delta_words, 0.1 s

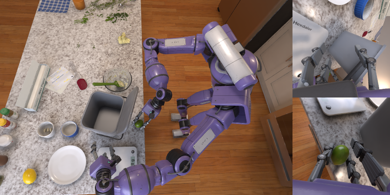R 30 981 252, -51 72 -47, -80 -20 56, 43. L -166 911 98, -24 67 70, -70 -62 35, 79. Camera 1940, 7 91 40, 100 -7 0

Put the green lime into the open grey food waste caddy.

R right 3 up 22 away 5 tipaway 0 close 4 L right 0
